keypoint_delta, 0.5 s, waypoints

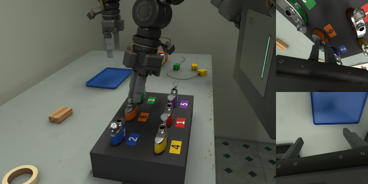R -104 242 925, 0 100 0, 13 0 99, 110. L -19 269 560, -24 97 -11, 43 1 -90, 15. Camera 396, -2 42 91, 100 4 0

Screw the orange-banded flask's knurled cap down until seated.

R500500501 L474500522574500483507500448
